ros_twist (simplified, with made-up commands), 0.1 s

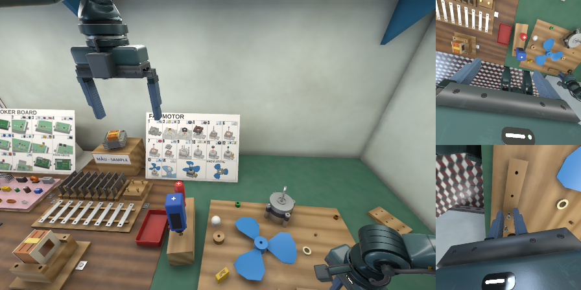R 303 -276 54, 0 -2 -100, 94 35 -1, 21. L 459 205 440, 0 0 -100, 0 -100 0, 110. Base. Camera 118 4 586, 84 4 -54, 5 -100 0

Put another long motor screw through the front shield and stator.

right_twist: {linear: {x: 0.000, y: 0.000, z: 0.000}, angular: {x: 0.00, y: 0.00, z: 0.00}}
right_gripper: {position: 0.000}
left_twist: {linear: {x: 0.000, y: 0.000, z: 0.000}, angular: {x: 0.00, y: 0.00, z: 0.00}}
left_gripper: {position: 0.110}
cmd_vel: {linear: {x: 0.000, y: 0.000}, angular: {z: 0.00}}
